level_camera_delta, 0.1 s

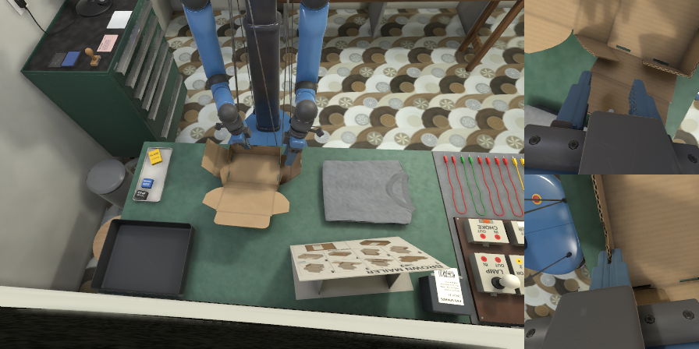R -126 1022 647, 22 98 -4, -11 -1 -99, 3. L 49 941 536, -26 93 -27, -4 27 96, 46. Base. Camera 1088, -5 90 44, 100 6 0

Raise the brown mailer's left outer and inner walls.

R499505499500500499497 L487520479502517482500 B500500500
